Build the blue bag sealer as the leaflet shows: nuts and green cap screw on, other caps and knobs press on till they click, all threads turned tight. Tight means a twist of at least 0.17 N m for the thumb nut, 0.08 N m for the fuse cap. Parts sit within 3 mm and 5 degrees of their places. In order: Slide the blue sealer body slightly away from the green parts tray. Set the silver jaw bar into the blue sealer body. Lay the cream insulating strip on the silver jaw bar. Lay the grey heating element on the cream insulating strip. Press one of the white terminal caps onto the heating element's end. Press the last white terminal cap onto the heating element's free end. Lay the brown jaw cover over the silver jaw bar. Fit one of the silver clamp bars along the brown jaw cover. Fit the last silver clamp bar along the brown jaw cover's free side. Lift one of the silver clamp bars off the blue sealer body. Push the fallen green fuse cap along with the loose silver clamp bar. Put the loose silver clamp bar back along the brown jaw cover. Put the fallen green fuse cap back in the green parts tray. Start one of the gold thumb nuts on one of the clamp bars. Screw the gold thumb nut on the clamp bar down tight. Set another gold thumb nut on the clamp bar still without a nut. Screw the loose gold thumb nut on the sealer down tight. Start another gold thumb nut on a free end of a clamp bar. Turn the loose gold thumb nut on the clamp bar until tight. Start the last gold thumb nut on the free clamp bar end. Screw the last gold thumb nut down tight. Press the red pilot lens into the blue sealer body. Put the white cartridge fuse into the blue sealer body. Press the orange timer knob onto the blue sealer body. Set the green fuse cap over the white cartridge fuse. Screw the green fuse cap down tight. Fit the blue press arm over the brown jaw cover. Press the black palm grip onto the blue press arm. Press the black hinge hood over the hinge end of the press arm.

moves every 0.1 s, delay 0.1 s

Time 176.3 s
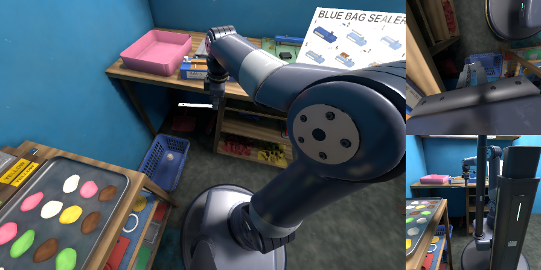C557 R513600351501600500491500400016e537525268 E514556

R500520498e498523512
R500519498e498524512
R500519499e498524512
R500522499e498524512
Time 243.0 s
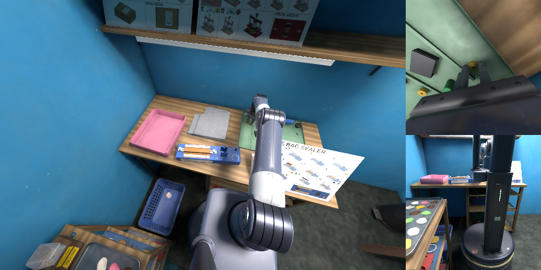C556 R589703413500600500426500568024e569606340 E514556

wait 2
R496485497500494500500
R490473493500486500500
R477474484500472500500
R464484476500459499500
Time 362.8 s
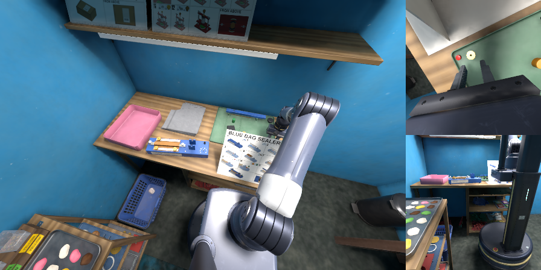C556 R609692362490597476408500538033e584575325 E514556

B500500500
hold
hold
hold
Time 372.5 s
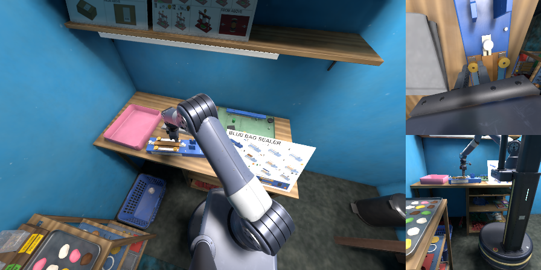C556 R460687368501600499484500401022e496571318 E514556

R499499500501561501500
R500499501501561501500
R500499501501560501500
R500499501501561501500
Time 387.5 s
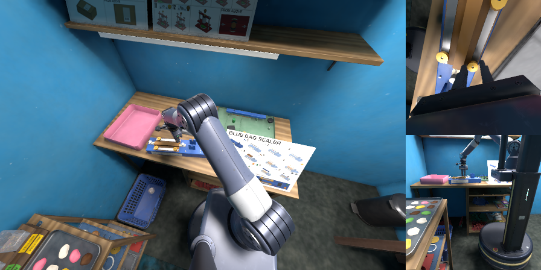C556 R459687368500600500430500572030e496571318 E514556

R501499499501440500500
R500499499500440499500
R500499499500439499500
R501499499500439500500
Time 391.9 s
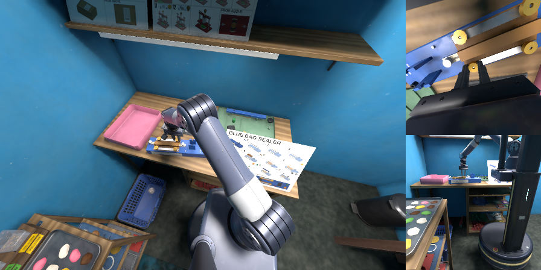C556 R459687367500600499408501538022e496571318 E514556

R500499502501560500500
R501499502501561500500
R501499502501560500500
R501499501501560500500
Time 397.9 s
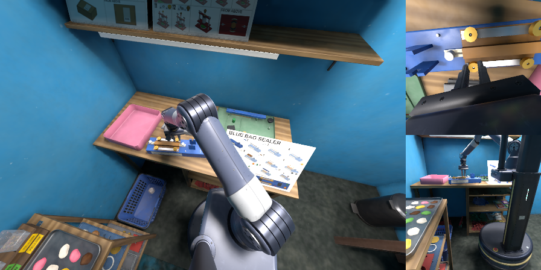C556 R459687367501600499400501509022e496571318 E514556

R500499502501560501500
R500499502501561501500
R500499501501561500500
R500499500501561500500
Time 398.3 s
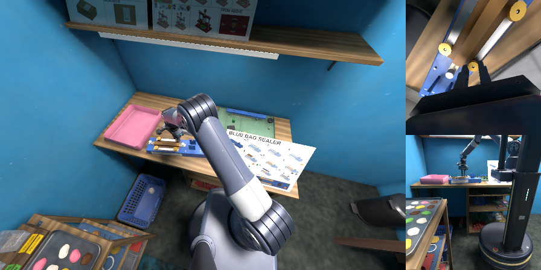C556 R460687368501600500443501582024e496571318 E514556

R499499500501560501500
R500499500500556501500
R500499501500536501500
hold
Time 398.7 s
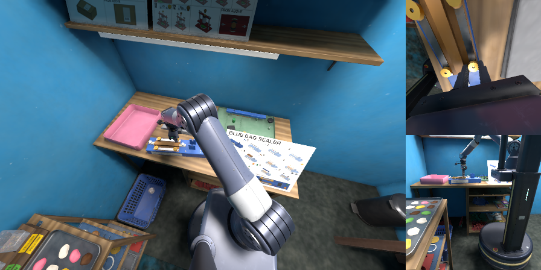C556 R459687368500600499513501599024e496571318 E514556

hold
R501499500501501500500
hold
hold
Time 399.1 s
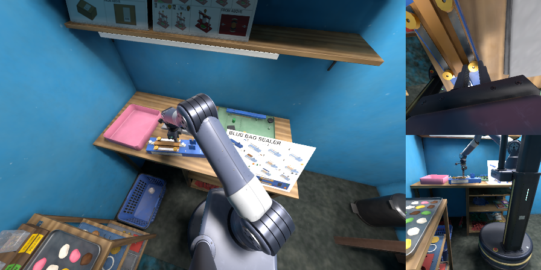C556 R459687368500600500516500599024e496571318 E514556

R501499500501524500500
R501499500500545500500
R500499500500533501500
R501499500501513500500
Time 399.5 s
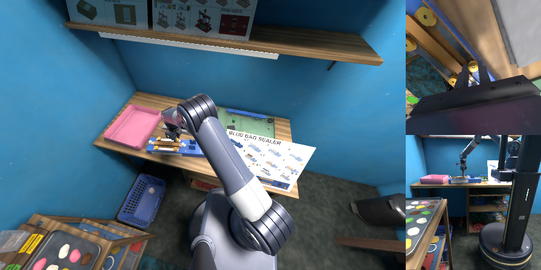C556 R459687368500600500553500585023e496571318 E514556

hold
R501499500500502500500
hold
hold
R501499500500501500510
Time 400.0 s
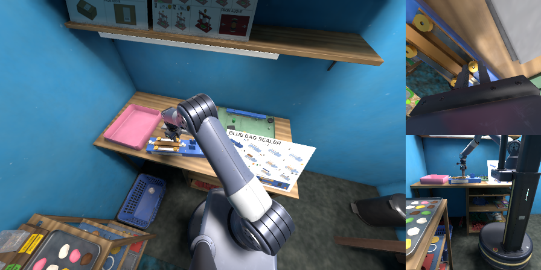C556 R459687368500600500555500583023e496571318 E514556

hold
hold
hold
R501497499
R505487500500501500500
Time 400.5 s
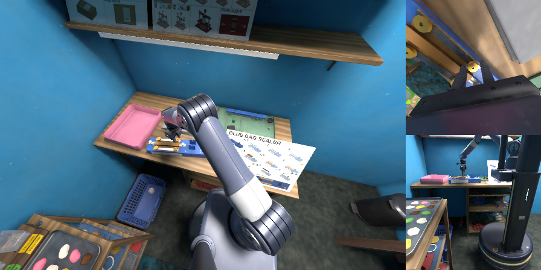C556 R459687368500600500556500583033e496571318 E514556

R512477502501502500500
R529481507501504500500
R547493512500506500500
R559501516499508500500
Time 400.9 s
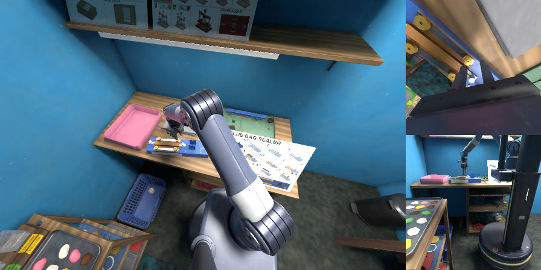C556 R468680370500600500559499580033e504564318 E514556

R564503517500508500500
R567503517500508500500
R566503517500509500500
R567503514500509500500
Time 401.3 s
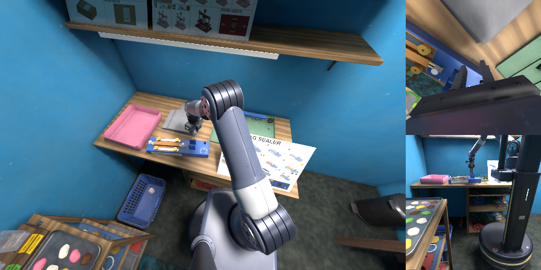C556 R496682378500600500569500572033e519562324 E514556

R568504510501508500500
R569504505501508499500
R568503500500509499500
R568503494500509499500
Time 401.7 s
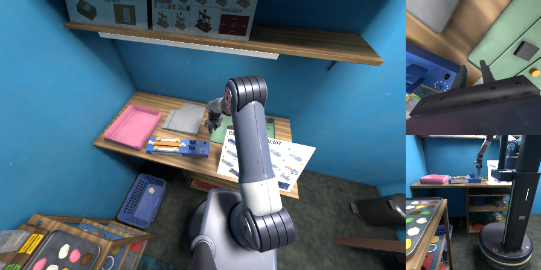C556 R524684381500600500578500563033e535561327 E514556

R568503489500508500500
R566503484500508500500
R566504481500509499500
R565504478500509499500
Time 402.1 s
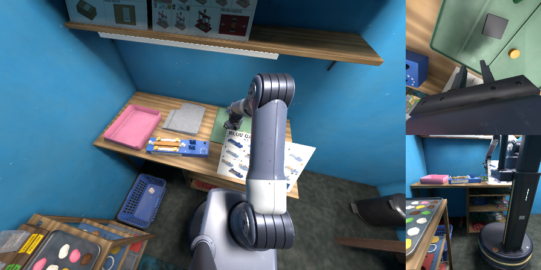C556 R553686376499600500585501552033e551559325 E514556

R565503477500508500500
R566503476500508500500
R565503476500508499500
R562503477500508499500
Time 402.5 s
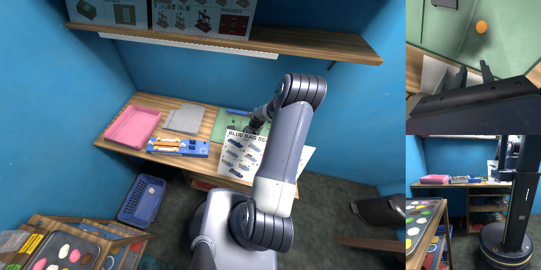C556 R581687366499600500591501541033e568558321 E514556

R560503478500508499500
R553503481500507499500
R546504483500506500500
R538504486500505500500
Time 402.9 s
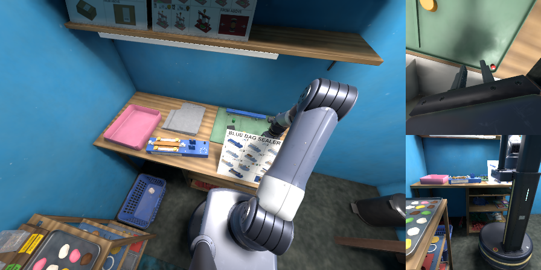C556 R605689358500600500595500531033e583561316 E514556

R530505488500504499500
R520506492500503499500
R511508495
R505505498
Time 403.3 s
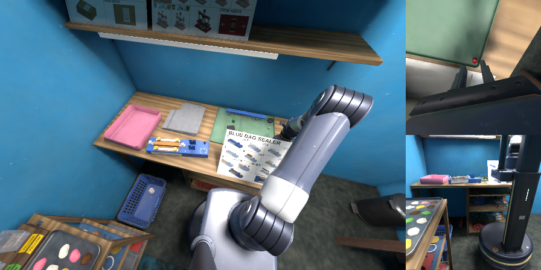C556 R616692353500600500597500525033e589564315 E514556

hold
hold
hold
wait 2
R498499499
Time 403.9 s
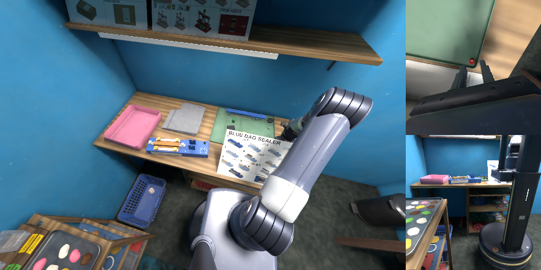C556 R617693353500600500597500525033e589564315 E514556

hold
hold
hold
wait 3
R499506497500500500467
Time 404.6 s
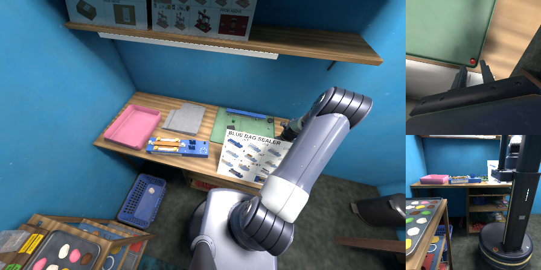C556 R617693353500600500597500525033e589564315 E514556

R498512496
R498515496
R499515497
R499514498
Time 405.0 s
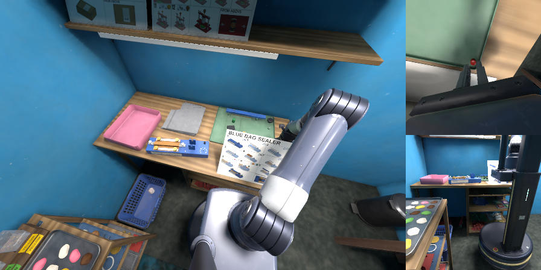C556 R616698352500600500597500525008e590568317 E514556

R500511499
R500506500
hold
hold
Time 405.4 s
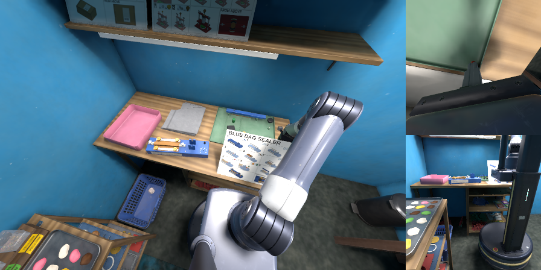C556 R616701352500600500597500525000e591570318 E514556

R498501502
R496501506
R495501508
R495501508
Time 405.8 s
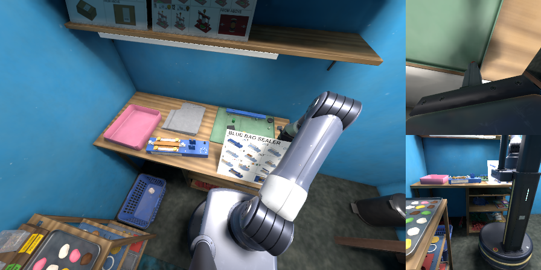C556 R615701354500600500597500525000e590570319 E514556

R496501508
R496501508
R496501508
R495502508
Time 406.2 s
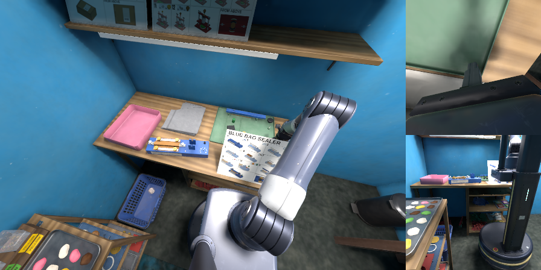C556 R614701357500600499597500525000e588571320 E514556

hold
hold
hold
hold
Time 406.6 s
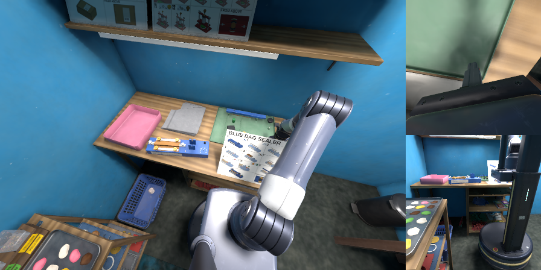C556 R613701359500600500597500526000e588571321 E514556

R500496498500501500528
R500489498500500500500
R500484499500498500500
R500484499500496500500
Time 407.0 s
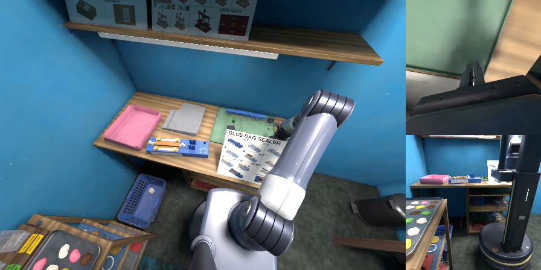C556 R613698358500600500597500526016e587568319 E514556

R500487499500496500500
R500491498
R500496498500499500500
hold
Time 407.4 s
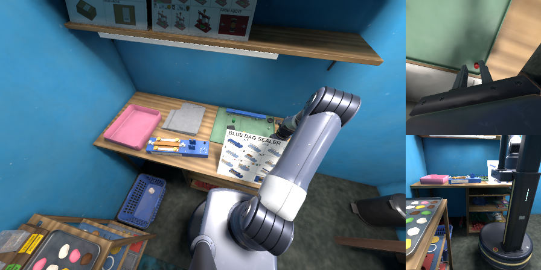C556 R613694358500600500595500530028e586566318 E514556

R500499500
hold
hold
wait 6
R501502497500483500497
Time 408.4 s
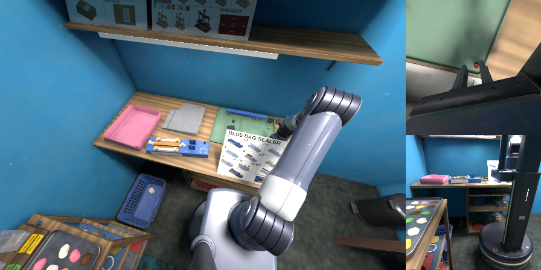C556 R613694358500600500595500530028e586566318 E514556

R503505495500467500500
R503506493500460500500
R503506493500460500500
R502507494500460500500
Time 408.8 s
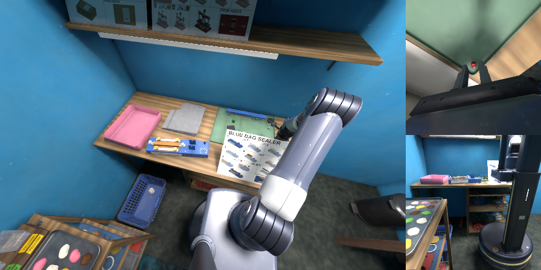C556 R614696356500600500566500575025e588567318 E514556

R502507495500462500500
R502509495500469500500
R502512495500479500500
R501512497500489500500
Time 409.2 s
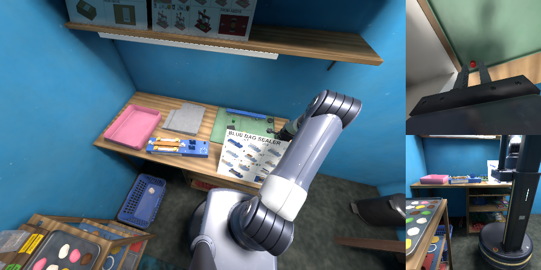C556 R615701354500600500526500597025e590570318 E514556

R500509499
R500504500
R500501499
hold
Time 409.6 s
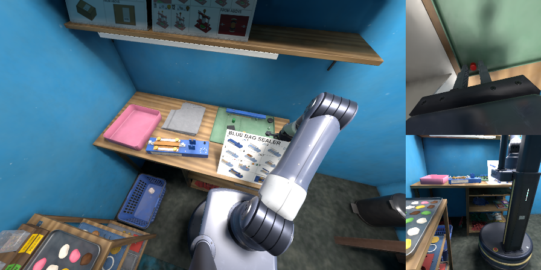C556 R615703354500600500523500597025e590572319 E514556

hold
R499499499500500500475
hold
hold
hold
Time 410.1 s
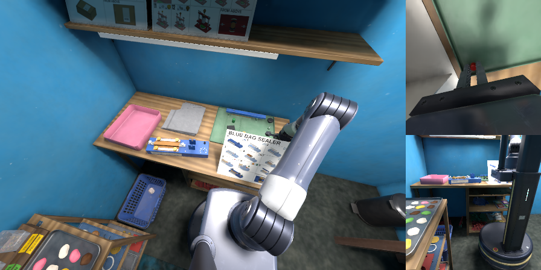C556 R615703354500600500523500597014e590571319 E514556

hold
hold
R498486500
R494474502
R477474510
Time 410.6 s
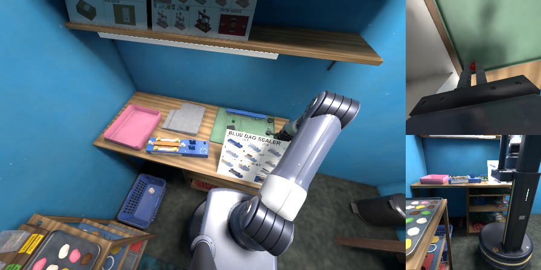C556 R614698355500600500523500597014e588567318 E514556

R459483518500499500500
R447486524500498500500
R441487526
R439487527500498500500
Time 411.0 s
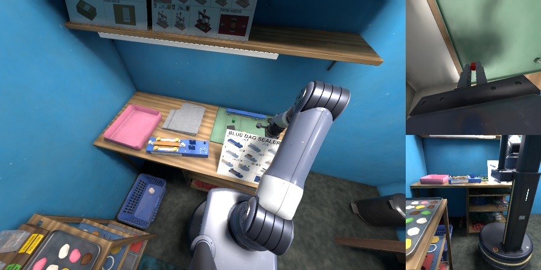C556 R594691364500600500521500598014e574562322 E514556

R438487527500498501500
R439487527501498501500
R440487526
R439487524500498501500
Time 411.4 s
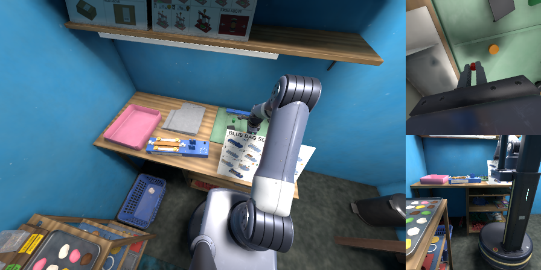C556 R567686376500600500518500598014e558560325 E514556

R438486520
R436486513500498500500
R435485505
R435485495500498501500
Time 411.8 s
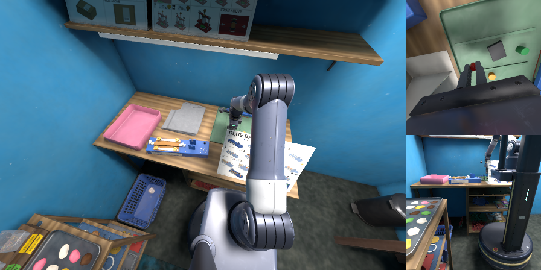C556 R540680383501600500516500599014e541559326 E514556

R438486486
R439486476500498501500
R442486469
R443486465500498500500
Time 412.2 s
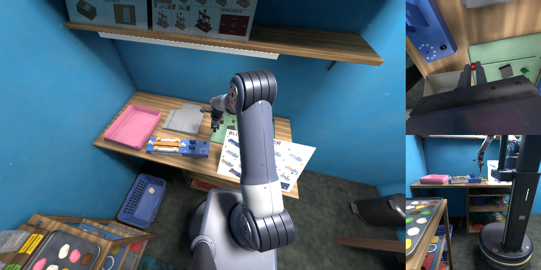C556 R513674374500600500513500599014e527553319 E514556

R445487463
R445487462500499501500
R446487462500498501500
R448489463
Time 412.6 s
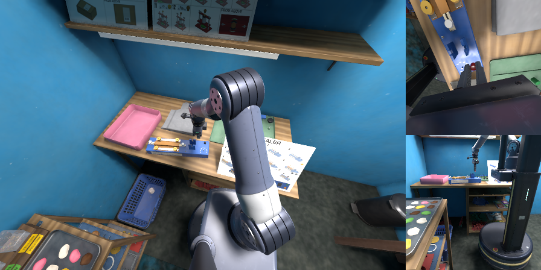C556 R489669359500600500511500599014e515547308 E514556

R453495466500499501500
R467513475499498501500
R483530487
R493536496
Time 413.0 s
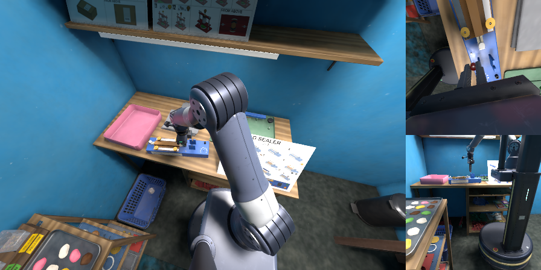C556 R474674349500600500508500600014e506550306 E514556

R498531499
R501523500
R502516500501500500500
R501508499
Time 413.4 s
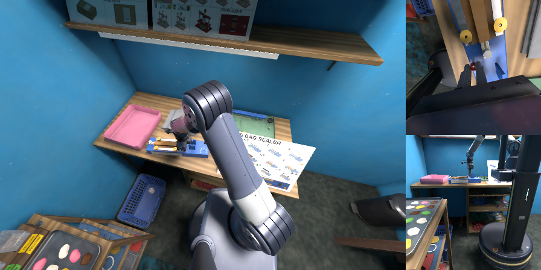C556 R474685348500600500509500600014e502556310 E514556

R501502499
hold
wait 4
R502499499
hold
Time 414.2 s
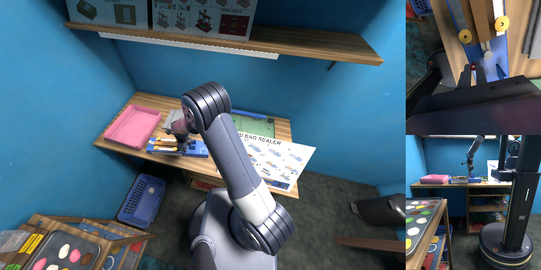C556 R474686348500600500509500600014e502556310 E514556

R501499500
hold
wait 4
R501501499
R501502498
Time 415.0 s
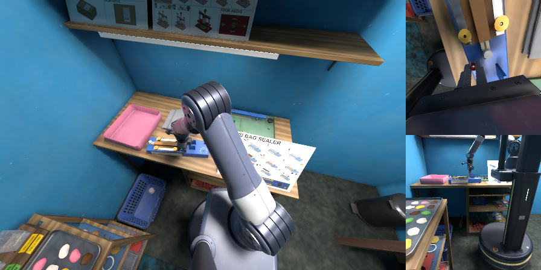C556 R474686348500600500509500600014e502557310 E514556

R500503498
R500503499
R501504500
R501504500
